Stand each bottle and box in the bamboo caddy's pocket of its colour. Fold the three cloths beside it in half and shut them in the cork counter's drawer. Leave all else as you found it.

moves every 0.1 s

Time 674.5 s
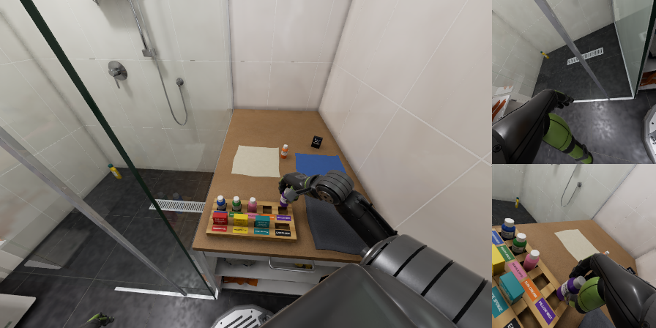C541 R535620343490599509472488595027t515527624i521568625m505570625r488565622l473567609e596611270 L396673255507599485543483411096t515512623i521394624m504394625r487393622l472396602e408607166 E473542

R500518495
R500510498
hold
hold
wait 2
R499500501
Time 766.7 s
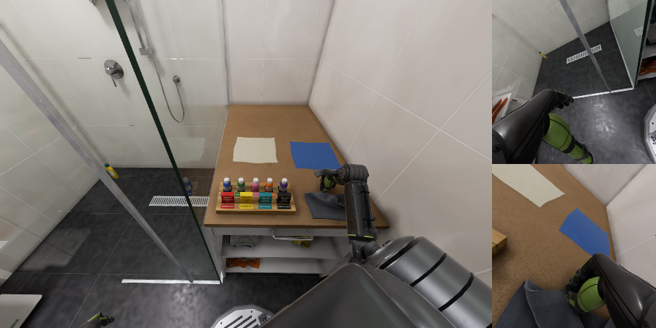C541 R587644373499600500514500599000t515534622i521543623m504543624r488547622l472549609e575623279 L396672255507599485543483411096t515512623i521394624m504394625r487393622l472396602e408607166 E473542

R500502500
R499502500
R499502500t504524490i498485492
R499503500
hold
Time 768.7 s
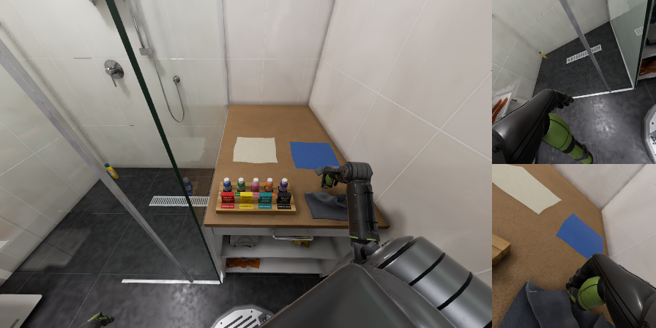C541 R586637371501600503515497599000t515540621i521546624m505543623r488547622l472549609e575623278 L396672255507599485543483411096t515512623i521394624m504394625r487393622l472396602e408607166 E473542

R500498500i498487493l500504500
hold
R500500499498499500500t503517492i499491495m500500499r500504500l500504500
R499500497495497500500t501502498i500505500m499508501r500508500l501506500
R500500495492495500500t500488502i501515501m499513502r500513500l500512500
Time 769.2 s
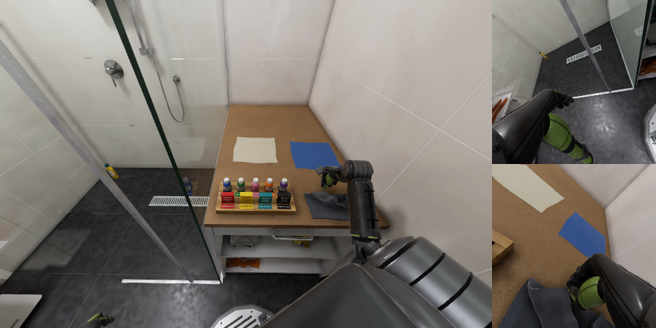C541 R586637370501600498512502599000t515542620i521552625m504550623r488556621l473556609e577623279 L396672255507599485543483411096t515512623i521394624m504394625r487393622l472396602e408607166 E473542

R501501493489494501500t500484503i501517501m499518503r500509500l500509500
R500502492487493501500m499514502r500508500l500509500
R499502492487492500500t500494502m500508501l500506500
R500503493488493500500i500501500
R500506493490495501500
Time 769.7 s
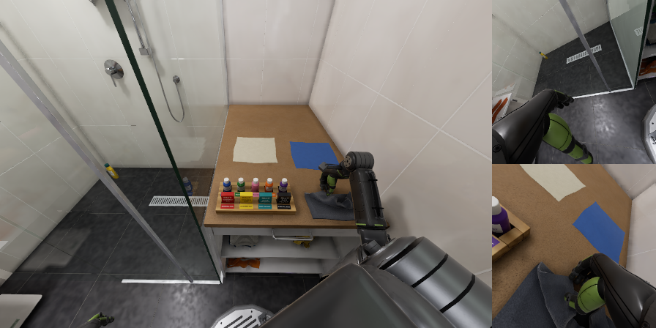C541 R586639365501597476499524597025t515527624i522567626m504566625r488566621l472568609e582618285 L396672255507599485543483411096t515512623i521394624m504394625r487393622l472396602e408607166 E473542

R499508494494497501500
R500508496t500501500i499499500m500499500
R500505498
hold
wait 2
R500501500
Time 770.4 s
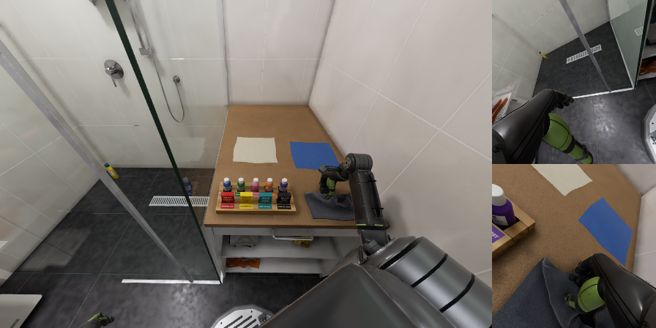C541 R586642363501596472497528596023t515527624i521566626m504566625r488566621l472568609e583618284 L396672255507599485543483411096t515512623i521394624m504394625r487393622l472396602e408607166 E473542

R500502499i500500499
R499502499
hold
R500501500m500501500
R500502500
Ri501500501
Ri501502501
Rt501504499i500501500m500499500r500495500l500495500
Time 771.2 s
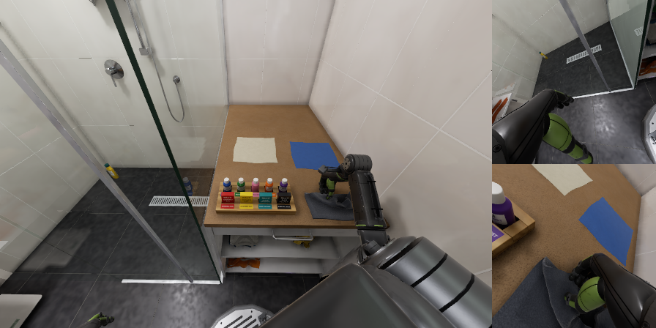C541 R586643363501596473497527596023t515527624i521565625m504565625r488566621l472569609e582618284 L396673255507599485543483411096t515512623i521394624m504394625r487393622l472396602e408607166 E473542

Rt501509498i500498499m500498500
Rt501507499
Ri500499500
Rr500499500l500499500
Rr500499500l500498500
R499502500t500499500
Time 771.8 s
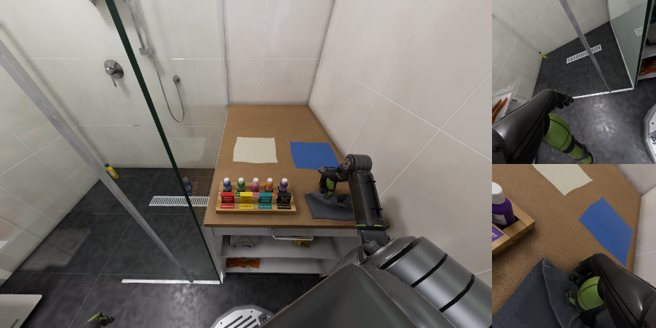C541 R586643363501596473497527596015t516534623i521564625m504564625r488561621l472562609e582618284 L396673255507599485543483411096t515512623i521394624m504394625r487393622l472396602e408607166 E473542

R499502502t499498500r500499500
R498501504t499498501i500501501
R498501504t500498501
R498501505
R498501506t500501500i500502501m500500501r500499500l500499500
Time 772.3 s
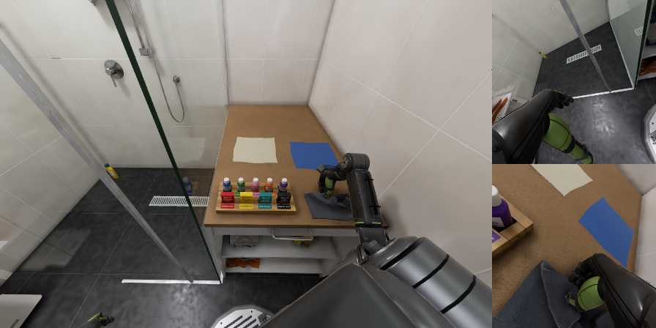C541 R585643366501596472497528596017t515530624i521562625m504562624r488560621l472562609e582617286 L396672255507599485543483411096t515512623i521394624m504394625r487393622l472396602e408607166 E473542

R498501506r500498500
R498501505l500498500
R498501505
R498501506i500503501r500499500
R498501506m500501501
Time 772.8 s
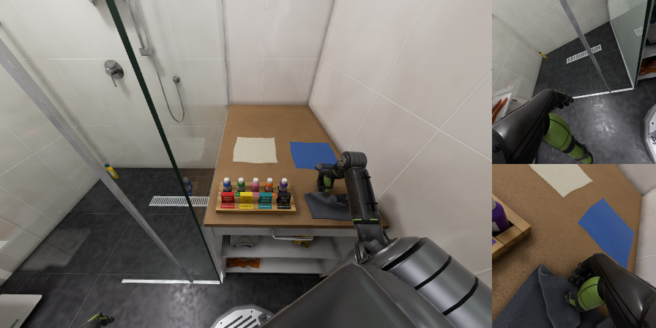C541 R585644368501596472497528596015t515530624i521560624m504560624r488558621l472560609e582617288 L396672255507599485543483411096t515512623i521394624m504394625r487393622l472396602e408607166 E473542

R498501506
R498501506
R498501506t500502500i500503501m500501501l500499500
R498501506
R498502506r500499500
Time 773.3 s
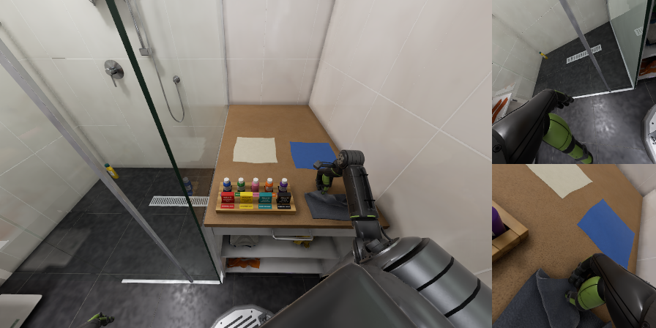C541 R584644370501596472497528596012t515532625i520559624m504558624r488557621l472559609e581616290 L396672255507599485543483411096t515512623i521394624m504394625r487393622l472396602e408607166 E473542

R498501506t500502500m500501501l500499500
R498501506r500499500
R498501506i501504502r500499500
R498501505t500502500m500502501r500499500l500499500
R499501504i501503501m500502501r500499500
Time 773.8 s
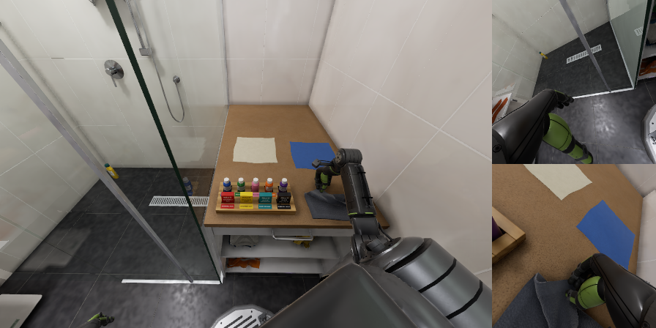C541 R584644373501596472497528596008t515534625i521556624m504557624r488556621l472557609e581615292 L396672255507599485543483411096t515512623i521394624m504394625r487393622l472396602e408607166 E473542

Rm500501501r500498500l500498500
Rt500502499i500504501
hold
Rt500501500
R498501503
R498501504
R498501505m500502501
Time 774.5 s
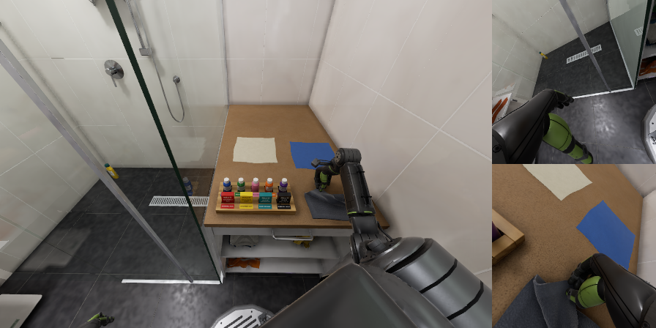C541 R583644374501596472497528596005t515536624i521556624m504555624r488554621l472556609e580615293 L396672255507599485543483411096t515512623i521394624m504394625r487393622l472396602e408607166 E473542

R498501506i500504502
R498501506
R498501506r500499500l501499500
Rt500501500i501504502
Rm500502502
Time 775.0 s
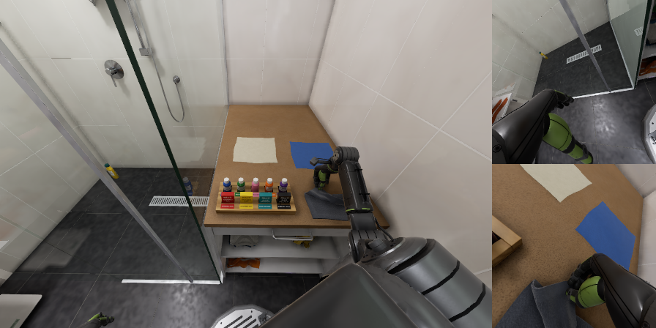C541 R583644376501596472497528596004t515536624i520554624m504555624r488553621l473555609e580614295 L396673255507599485543483411096t515512623i521394624m504394625r487393622l472396602e408607166 E473542

hold
Rm500501501r500499500l500499500
R500499500t500501500
R499497501t500498500i500507501m500505501r500503501l499503501
R499494501501500500500t500491500i500513501m500511501r500508500l497512501
R499494497506500500500t500486500i500515501m500516501r500519501l499516500
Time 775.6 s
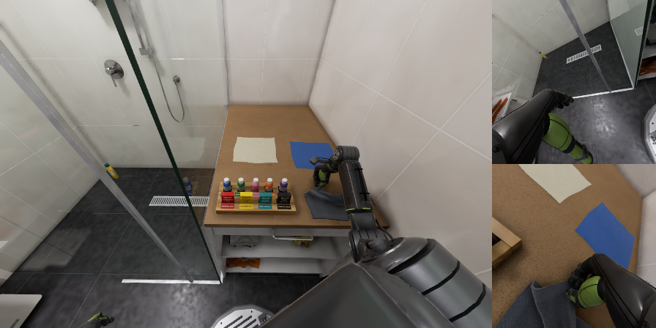C541 R583643376501596472497528596007t515536624i521557625m504557625r488554622l472556610e580614295 L396672255507599485543483411096t515512623i521394624m504394625r487393622l472396602e408607166 E473542

R500496491511500500500t500487500i500512500r500516500l501515499
R500497488514500501500i500506500r500511500
R500497488515499501500t500497500l501505500
R500498490512499500500
R500499493508500500500l500501500
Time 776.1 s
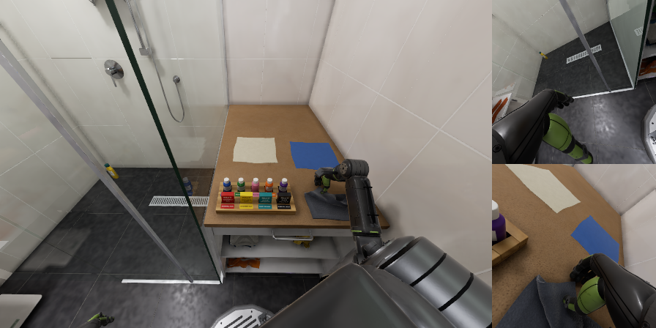C541 R583642372501600496496504600035t515522624i521572625m504572626r488572622l472574610e579621280 L396672255507599485543483411096t515512623i521394624m504394625r487393622l472396602e408607166 E473542

R500499497504500501500
hold
R499500500500500500500
R499500500
Rt500503500i500497500m500497500r500497500l500497500
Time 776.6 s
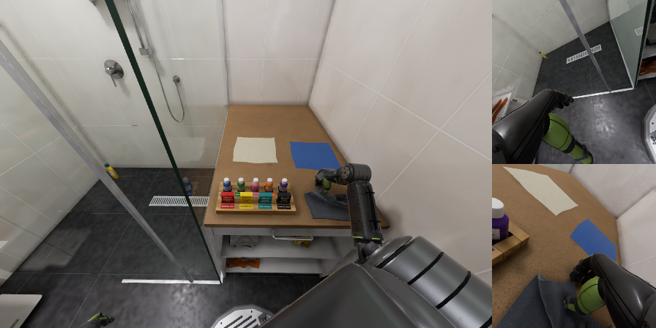C541 R583642371500600500496500600035t515522624i521572625m504572626r488572622l472575609e578622278 L396672255507599485543483411096t515512623i521394624m504394625r487393622l472396602e408607166 E473542

R500500498497502500500t500506499m500498499r500494500l500494500
R501501496494504499500t500502500m500498500r500498500l500498500
R501501496493504499500t500506499i500497500m500498500r500495500l500495500
R501500496494503500500t500499500i500499500m499500500r500501500l500501500
R501500497496502500500i500501500
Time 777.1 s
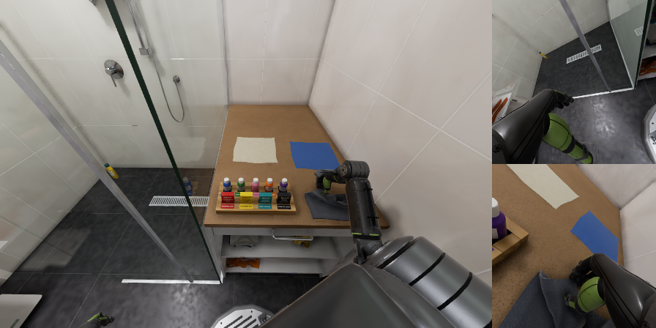C541 R583642369500600491502509600025t515528624i521568625m504568625r488567622l472569609e579621280 L396672255507599485543483411096t515512623i521394624m504394625r487393622l472396602e408607166 E473542

Ri500501500
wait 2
Rt500499501m501500500
R499501500
R499502500t500499501
R500503499t500499500
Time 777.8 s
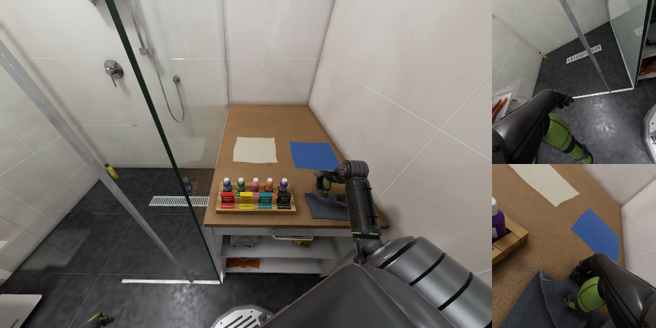C541 R583643368500599490502510599029t515525625i521569625m504569625r488569622l472571609e579621280 L396672255507599485543483411096t515512623i521394624m504394625r487393622l472396602e408607166 E473542

R500503499
R500503499
R500503499t500498500
R500503499
Rm499499500
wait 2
Rt500503500i500496500m500495500r500494500l500495500
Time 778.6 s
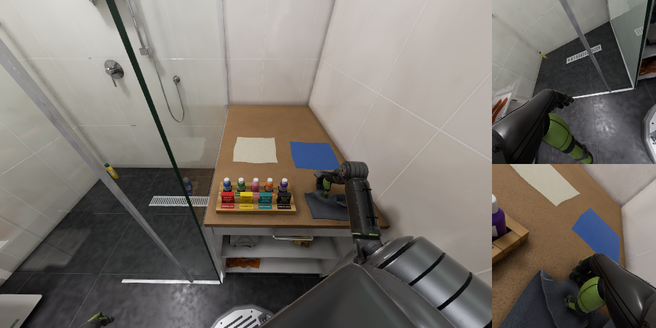C541 R584644368500599490502510599029t515525624i521569625m504569625r488569622l472571609e579621280 L396673255507599485543483411096t515512623i521394624m504394625r487393622l472396602e408607166 E473542

R500503499t500504500
Ri500495500m500495500r500494500l501495500
Rt500505500i500495500m500495500r500494499l501494500
Ri500495500m500495500r500494500l500494500
R500504500t500505500i500495500m500495500r500494500l500495500
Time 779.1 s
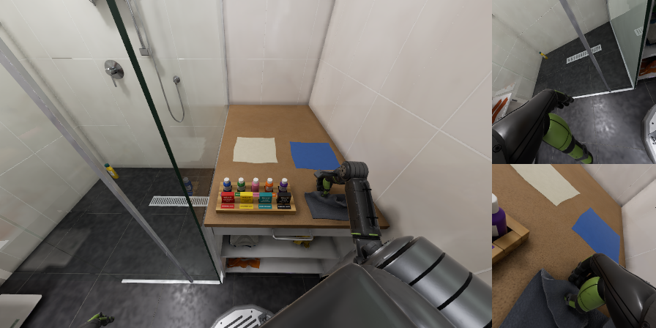C541 R584644368500599490502510599020t515527625i521561625m504562625r488559622l473562609e579621280 L396673255507599485543483411096t515512623i521394624m504394625r487393622l472396602e408607167 E473542

Rt500501500i500495500m500495500r500495500l500494500
Ri500495500m500495500r500494500l500494500
R500503501i500495500m500494500r500494500l500494500
Ri500494500m500494500r500494500l500494500
R500504500i500494500m500494500r500495499l500494500
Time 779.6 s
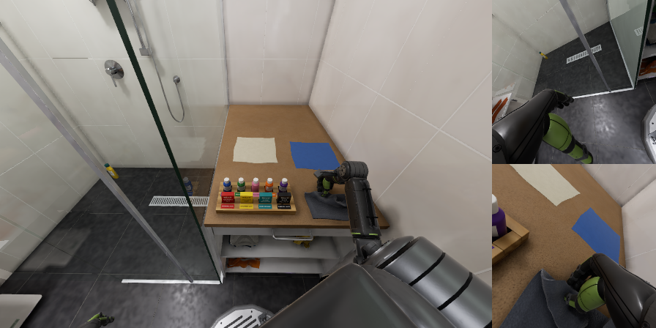C541 R583644368500599490502510599012t515526625i521554626m504553626r487550622l472553610e579621280 L396673255507599485543483411096t515512623i521394624m504394625r487393622l472396602e408607166 E473542

Ri500494499m500494500
Rt501506499i500497499m500499499r500498500
R500503500t502520495i499492496m501496497
Rt503532489i498486494m501493496
Rt505538484i498483492m501491496
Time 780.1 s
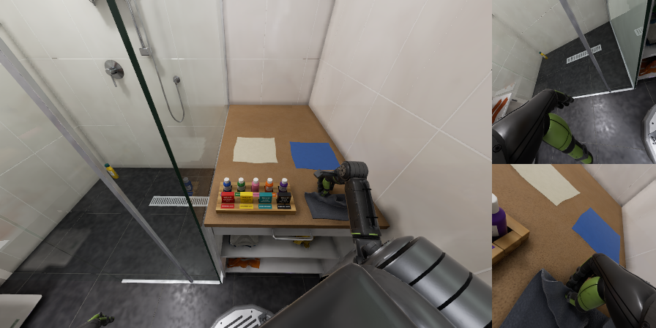C541 R583644368500599489502511599002t515531624i522548625m504548624r487547622l472549610e579621280 L396673255507599485543483411096t515512623i521394624m504394625r487393622l472396602e408607167 E473542

hold
Rt504536484i496483492m501491496
R500504500i497482491
Rt505536484m501491496
R500503500t505537484i498481491
hold
Rt505538483m501491495
